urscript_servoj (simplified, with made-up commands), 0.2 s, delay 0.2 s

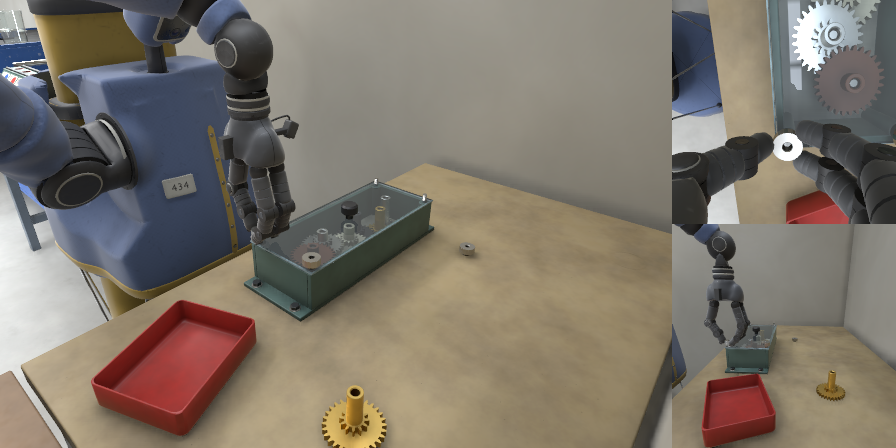R joints 150 33 -113 134 -63 43 -162, 475 -100 926, 0 -1 -100, 99 -11 0, 17, tips 0 -20 176, 15 19 178, -15 20 178. Torso joints 353. Base. Camera 1000 -501 1283, -58 65 -48, 74 67 0
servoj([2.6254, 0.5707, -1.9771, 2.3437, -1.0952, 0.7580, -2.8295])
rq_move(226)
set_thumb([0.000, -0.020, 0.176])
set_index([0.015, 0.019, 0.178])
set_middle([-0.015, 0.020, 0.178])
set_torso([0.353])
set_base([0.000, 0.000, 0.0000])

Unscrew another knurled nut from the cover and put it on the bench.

servoj([2.6167, 0.5743, -1.9648, 2.3389, -1.1057, 0.7634, -2.3986])
rq_move(212)
set_thumb([0.000, -0.025, 0.176])
set_index([0.015, 0.024, 0.178])
set_middle([-0.015, 0.024, 0.178])
set_base([0.000, 0.000, -0.0003])
